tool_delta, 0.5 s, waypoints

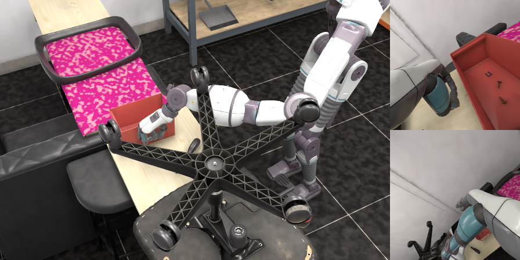R -46 657 1557, 1 33 -94, -96 25 8, 119, tips 21 -14 152, 30 130 154, 6 130 155. L -211 1321 1231, -4 100 5, 91 2 41, 0, tips 24 -48 133, 28 -65 136, 8 -54 87. Camera 1388, -2 72 70, 100 3 0

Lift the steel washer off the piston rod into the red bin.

R500500500t500500500 L506500520499500500505t500511502i498486500m500500505
